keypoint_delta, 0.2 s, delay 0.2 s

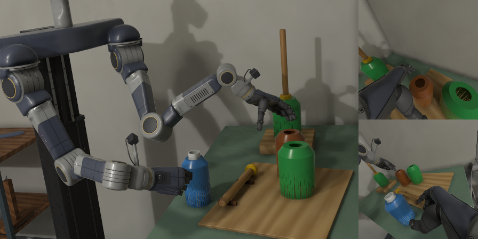R -65 550 1277, 16 52 84, 98 0 -18, 30, tips 15 16 125, 15 78 125, 6 44 74, -10 40 66, -21 39 60. L 272 494 1503, 23 90 -38, -84 -1 -54, 96, tips 15 29 113, 21 -123 113, 4 -123 114, -13 -124 111, -29 -119 90. Base. Camera 1491, -3 28 96, 99 11 0

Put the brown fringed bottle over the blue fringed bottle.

R500500500505500500496500501t500500500i500500500m500500500r500499500l500500500 L532521511519500494505499514t500500499m500500501r500500500l500500501 B500500500
